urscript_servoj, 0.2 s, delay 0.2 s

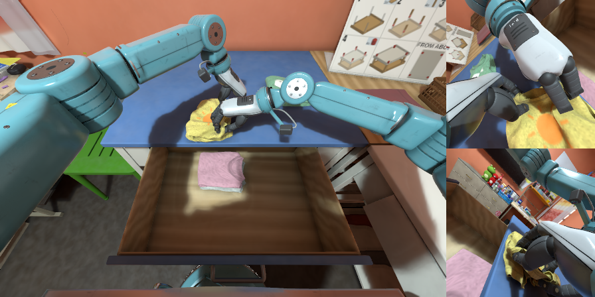R joints 89 36 -79 97 107 -40 -38, 544 1 816, 5 36 -93, 11 93 36, 1, tips 16 42 122, 22 57 124, 4 58 124. L joints 104 2 -84 50 96 -76 -37, 627 -11 818, -4 27 -96, -12 95 28, 0, tips 17 -42 122, 23 -58 125, 5 -57 124. Torso joints 142. Base. Head 0 55. Camera 218 0 1181, 57 0 -82, 0 -100 0
servoj([1.5477, 0.6250, -1.3824, 1.6965, 1.8605, -0.7013, -0.6658]) # right
rq_move(253) # right
set_thumb([0.016, 0.042, 0.122]) # right
set_index([0.022, 0.057, 0.124]) # right
set_middle([0.004, 0.058, 0.124]) # right
servoj([1.8154, 0.0360, -1.4626, 0.8705, 1.6773, -1.3201, -0.6378]) # left
rq_move(255) # left
set_thumb([0.017, -0.042, 0.122]) # left
set_index([0.023, -0.058, 0.125]) # left
set_middle([0.005, -0.057, 0.124]) # left
set_torso([0.142])
set_base([0.000, 0.000, 0.0000])
set_head([-0.0009, 0.9586])

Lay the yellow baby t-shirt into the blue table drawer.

servoj([1.5700, 0.6126, -1.3793, 1.6868, 1.8688, -0.7348, -0.6530]) # right
rq_move(255) # right
set_thumb([0.019, 0.069, 0.108]) # right
set_index([0.020, 0.037, 0.115]) # right
set_middle([0.005, 0.049, 0.120]) # right
servoj([1.8127, 0.0653, -1.4419, 0.9053, 1.6860, -1.3052, -0.6422]) # left
set_thumb([0.020, -0.069, 0.108]) # left
set_index([0.020, -0.037, 0.116]) # left
set_middle([0.005, -0.049, 0.120]) # left
set_base([0.000, 0.000, 0.0001])
set_head([-0.0021, 0.9584])
